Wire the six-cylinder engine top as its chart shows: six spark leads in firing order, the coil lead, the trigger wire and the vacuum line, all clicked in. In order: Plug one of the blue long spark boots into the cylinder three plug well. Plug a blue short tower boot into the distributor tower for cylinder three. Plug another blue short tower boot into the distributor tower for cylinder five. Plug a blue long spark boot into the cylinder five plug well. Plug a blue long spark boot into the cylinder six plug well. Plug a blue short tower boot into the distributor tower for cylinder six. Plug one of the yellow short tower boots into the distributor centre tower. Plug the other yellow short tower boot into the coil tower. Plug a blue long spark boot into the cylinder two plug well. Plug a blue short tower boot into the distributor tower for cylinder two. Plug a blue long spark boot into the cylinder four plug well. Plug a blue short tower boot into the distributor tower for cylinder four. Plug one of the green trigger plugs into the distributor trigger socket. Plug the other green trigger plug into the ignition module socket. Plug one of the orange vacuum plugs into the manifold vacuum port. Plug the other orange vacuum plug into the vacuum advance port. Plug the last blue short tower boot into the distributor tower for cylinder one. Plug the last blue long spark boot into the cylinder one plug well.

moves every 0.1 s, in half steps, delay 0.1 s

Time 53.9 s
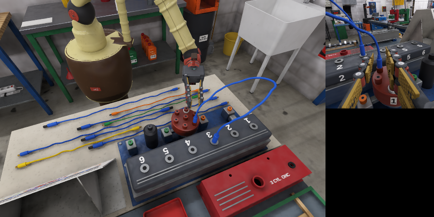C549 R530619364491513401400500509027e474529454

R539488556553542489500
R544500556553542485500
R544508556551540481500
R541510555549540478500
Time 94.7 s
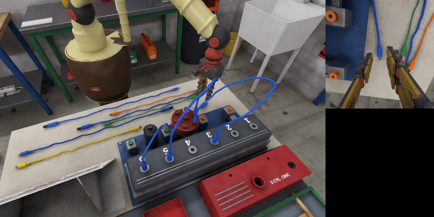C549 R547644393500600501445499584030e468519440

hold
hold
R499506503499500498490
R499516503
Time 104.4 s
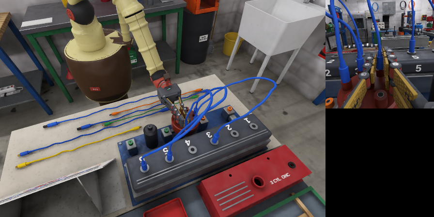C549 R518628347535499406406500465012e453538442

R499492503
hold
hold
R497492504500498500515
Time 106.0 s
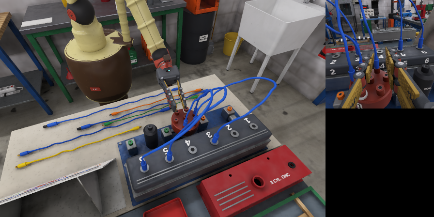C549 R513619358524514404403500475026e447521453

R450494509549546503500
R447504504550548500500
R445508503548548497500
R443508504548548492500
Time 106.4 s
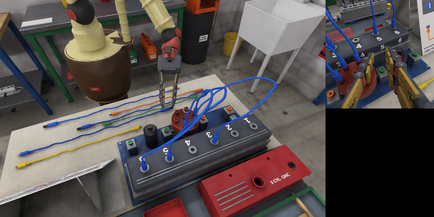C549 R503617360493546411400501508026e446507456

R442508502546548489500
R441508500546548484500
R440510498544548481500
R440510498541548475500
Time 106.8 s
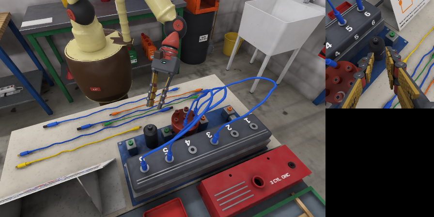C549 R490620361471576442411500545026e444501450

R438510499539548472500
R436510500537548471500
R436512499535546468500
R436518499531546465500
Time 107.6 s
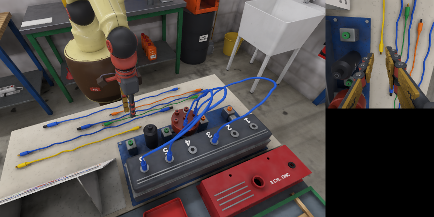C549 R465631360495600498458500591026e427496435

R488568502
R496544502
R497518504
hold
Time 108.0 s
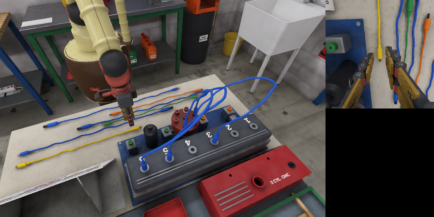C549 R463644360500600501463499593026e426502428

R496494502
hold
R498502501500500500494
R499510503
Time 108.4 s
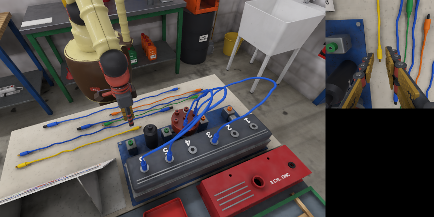C549 R463644360500600500463500593026e426502428

R500520504
R502528504500500500504
R501534502
R499538503
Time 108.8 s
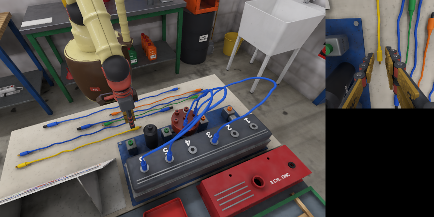C549 R464649361500600501463499593021e428504426

R500536504
R500530504
R499522503
R496516502
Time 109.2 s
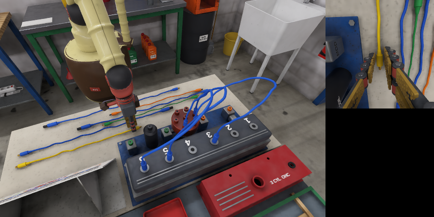C549 R464657361500600501463499593020e430509423

R496508502
hold
hold
hold
R498496501500502500480
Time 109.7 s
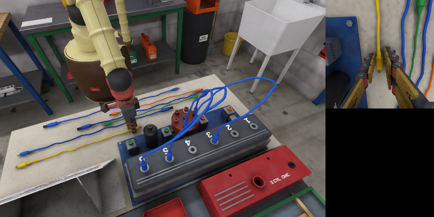C549 R464659361500600500463499593020e430510422

hold
hold
hold
hold
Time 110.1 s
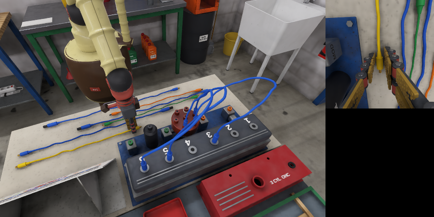C549 R464659361500600501464499593019e430510421

hold
hold
hold
R499482503498498501500
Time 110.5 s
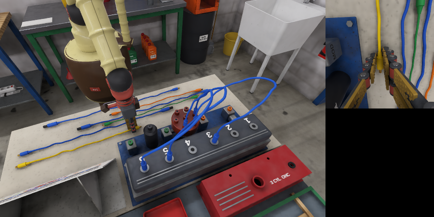C549 R464659361500600501464499593013e430510421

R501458502497496504500
R505434504494488510500
R510422510491476521500
R518420517485466531500
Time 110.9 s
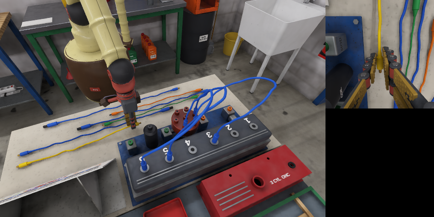C549 R464652361497600498460500592013e430506425

R525426530480464534500
R529430541477462533500
R529432550476462531500
R530434555472462529500
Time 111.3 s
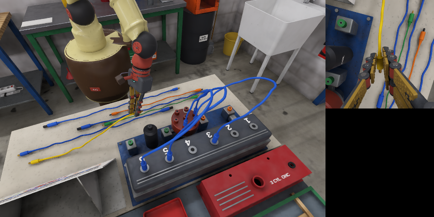C549 R470635367475595479435500576013e435499438

R530436555471462527500
R532440551470462525500
R535444544468464522500
R539454534468464520500
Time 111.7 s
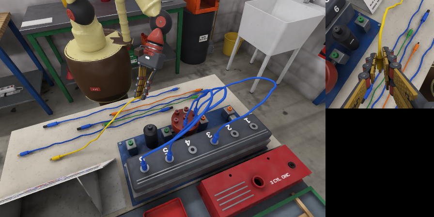C549 R477622378468581451416500555013e436494454

R542458523466462516500
R544466510465462515500
R547470499463462511500
R554476487462462509500
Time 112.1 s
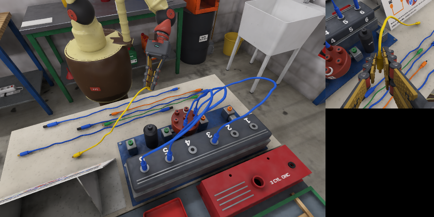C549 R487615381477562425405500530013e437494463

R558482478460462506500
R562490467461462503500
R564494459460460501500
R563496452461460499500
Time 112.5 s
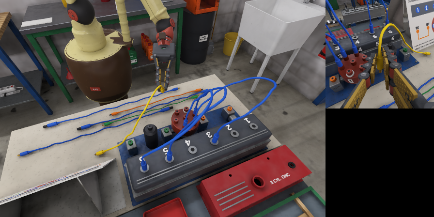C549 R500612375497538408400500503013e441501465

R560500452461462496500
R554510453464464492500
R547524452466466491500
R533538457473472492500
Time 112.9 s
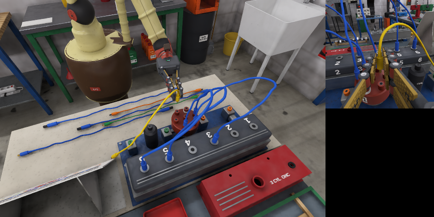C549 R513613365523513404403500477013e447513458

R518546465481480494500
R504536478489488497500
R497516490
hold
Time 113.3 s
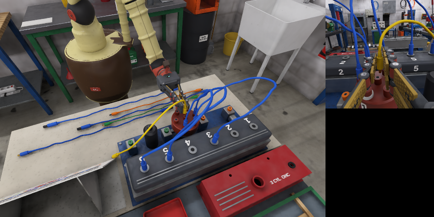C549 R518622358536500407407500464013e452527449

hold
hold
hold
hold
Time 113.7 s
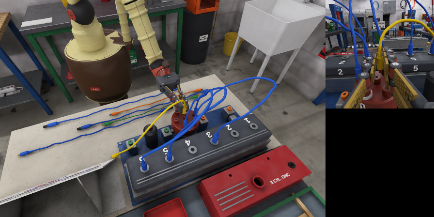C549 R517622358536500407407500464013e452528448

R497498499
Re483516507
hold
hold
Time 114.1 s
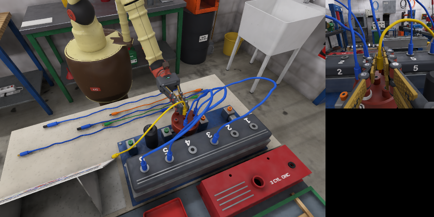C549 R518622358535500406406500465013e452528448

hold
hold
R505500504
R511502508
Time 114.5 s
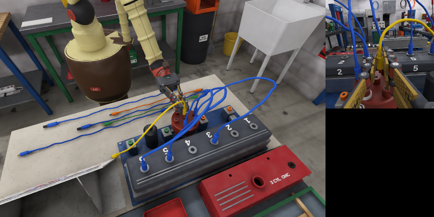C549 R518622358535500407407500465013e451529449

R511506508
R506506503
R499508503
R496506502
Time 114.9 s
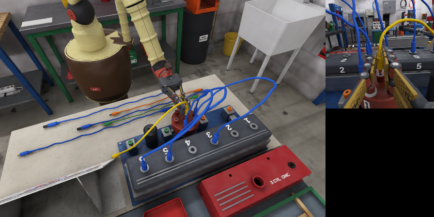C549 R520624358535500406406500465013e453531449

R497506504
R499504503
R499504503
Re493510504
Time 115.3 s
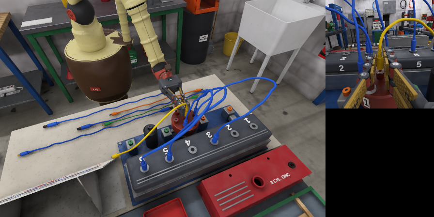C549 R520626359535500406406500465013e454532448

hold
hold
R498506501
R498514501
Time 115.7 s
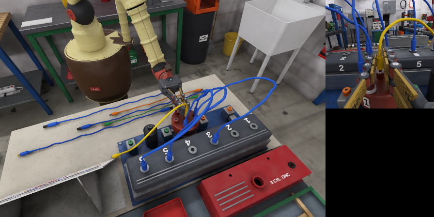C549 R520626358535500406406500465013e454533449

R499518503
R497522504
R497520504
hold
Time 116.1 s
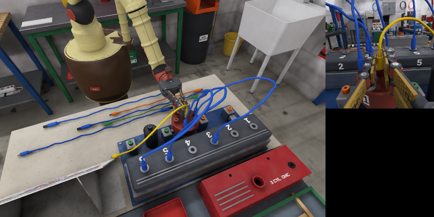C549 R520628358535498406406500465013e455535448

R497504504
R497494504
hold
R497494504
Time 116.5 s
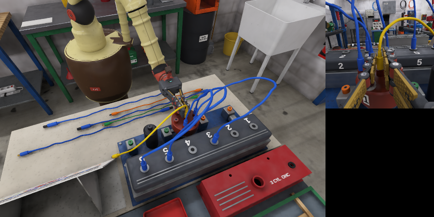C549 R520628358535500406406500465013e455535448

hold
hold
R497494504500498500515
R497494504500498500513
hold
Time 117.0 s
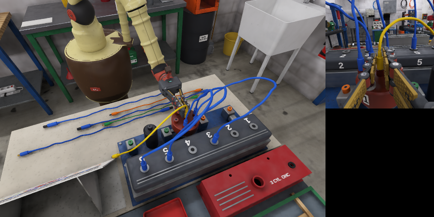C549 R520628358536500407407500464013e454534448

hold
hold
hold
hold
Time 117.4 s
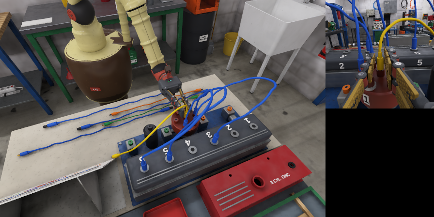C549 R520628359536500407407500464024e454534448

hold
R493494513500502500500
R485488535503502501500
R477468554511510503500
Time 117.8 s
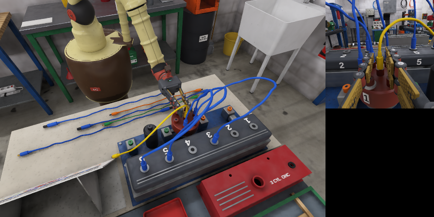C549 R519628360535500406406500465026e454533449

R475438559522522506500
R471428552534534509500
R463444541543544508500
R458466532546550505500
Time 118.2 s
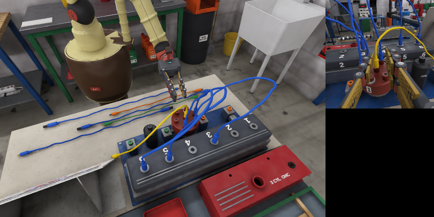C549 R513616371518519404402500481026e449518460

R455480527547554502500
R452488524546556498500
R450488525546556493500
R447488524543554488500
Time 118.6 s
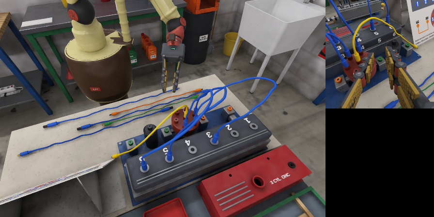C549 R504613376483549415402501520026e447504463

R446488522542554484500
R447488520540556481500e489484472
R449490519538556477500e485488467
R449492514533558477500e484490466
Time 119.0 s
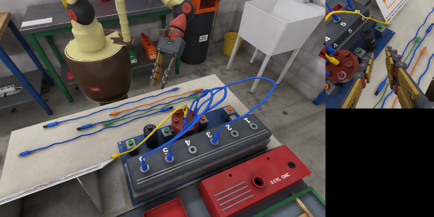C549 R493611381463574444417501556026e444498460

R450492509528560476500
R452496503522562474500
R452496499518564474500
R453496493513566477500
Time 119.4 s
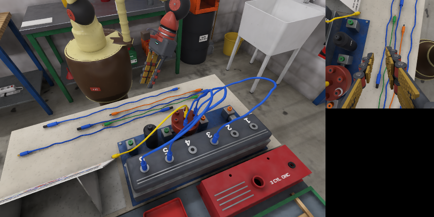C549 R483611382461589476449501586026e438495454

R458498489509566479500
R460502485505566484500
R461502482503566485500
R464502481500568487500
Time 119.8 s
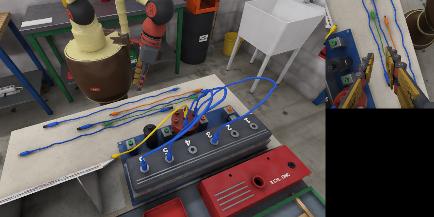C549 R475611379468595498495500600026e433494447

R465502478499568489500
R467504477498568492500
R470504473497568495500
R472504470498568496500
